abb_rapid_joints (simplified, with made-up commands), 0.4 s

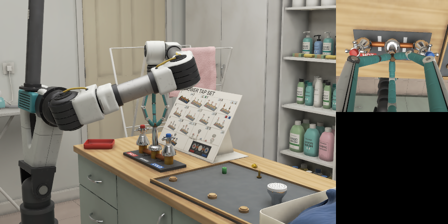R joints 117 35 -93 99 -71 97 5, 485 -65 1038, 0 0 -100, -51 -86 0, 8, tips 0 -9 199, 10 6 199, -9 6 199. Torso joints 273. Base. Camera -575 -1607 1430, 58 79 -18, 81 -59 -1
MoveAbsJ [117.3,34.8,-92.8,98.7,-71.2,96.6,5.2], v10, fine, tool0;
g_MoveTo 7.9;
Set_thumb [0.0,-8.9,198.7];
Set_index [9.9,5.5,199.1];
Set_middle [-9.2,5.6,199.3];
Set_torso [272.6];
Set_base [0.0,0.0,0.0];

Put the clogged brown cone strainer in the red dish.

MoveAbsJ [119.2,33.3,-91.5,96.4,-69.3,99.0,5.2], v60, fine, tool0;
g_MoveTo 0.0;
Set_thumb [0.0,0.1,195.4];
Set_index [-1.6,-1.0,194.4];
Set_middle [3.1,-1.2,194.6];
Set_base [0.1,0.0,0.0];
